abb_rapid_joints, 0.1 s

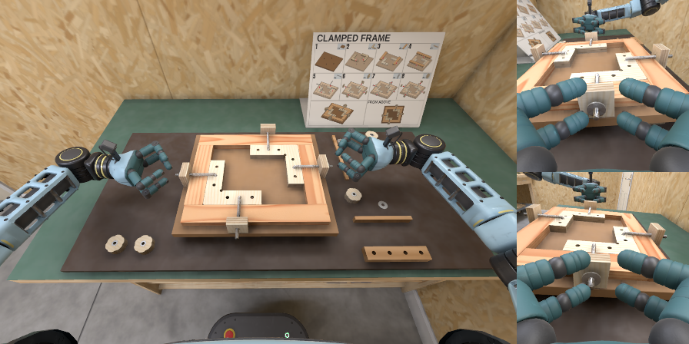R joints 35 49 -37 71 144 -81 -11, 506 -200 114, 2 100 -8, 99 -1 10, 21, tips 19 -18 109, 19 20 109, -19 20 109, -19 -20 109. L joints 25 57 -33 81 149 -81 -12, 457 215 114, -2 -100 -7, -100 2 -7, 26, tips 19 21 109, 19 -21 109, -19 -21 109, -19 21 109. Torso joints 685. Base. Head 0 52. Camera 129 0 528, 61 0 -79, 0 -100 0
T_ROB_R: MoveAbsJ [34.8,49.4,-37.1,70.9,143.9,-81.4,-11.2], vmax, fine, tool0;
T_ROB_R: g_MoveTo 21.2;
T_ROB_R: Set_thumb [18.6,-17.7,108.8];
T_ROB_R: Set_index [18.6,19.7,109.1];
T_ROB_R: Set_middle [-18.6,19.6,109.1];
T_ROB_R: Set_ring [-18.6,-19.8,109.1];
T_ROB_L: MoveAbsJ [24.6,57.4,-32.9,81.2,148.5,-81.1,-11.7], vmax, fine, tool0;
T_ROB_L: g_MoveTo 25.6;
T_ROB_L: Set_thumb [18.6,20.7,109.1];
T_ROB_L: Set_index [18.6,-21.0,109.2];
T_ROB_L: Set_middle [-18.6,-21.2,109.2];
T_ROB_L: Set_ring [-18.6,21.3,109.2];
Set_torso [684.9];
Set_base [0.0,0.0,0.0];
Set_head [0.0,52.0];

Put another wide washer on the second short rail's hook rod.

T_ROB_R: MoveAbsJ [40.5,50.9,-38.2,77.0,131.9,-73.3,-15.2], vmax, fine, tool0;
T_ROB_R: g_MoveTo 12.2;
T_ROB_R: Set_thumb [18.6,-12.7,108.8];
T_ROB_R: Set_index [18.6,14.7,109.1];
T_ROB_R: Set_middle [-18.6,14.6,109.1];
T_ROB_R: Set_ring [-18.6,-14.8,109.1];
T_ROB_L: MoveAbsJ [22.3,64.7,-28.9,95.1,139.9,-77.1,-14.1], vmax, fine, tool0;
T_ROB_L: g_MoveTo 17.6;
T_ROB_L: Set_thumb [18.6,15.8,109.1];
T_ROB_L: Set_index [18.6,-16.0,109.2];
T_ROB_L: Set_middle [-18.6,-16.2,109.2];
T_ROB_L: Set_ring [-18.6,16.3,109.2];
Set_base [0.1,0.1,0.0];
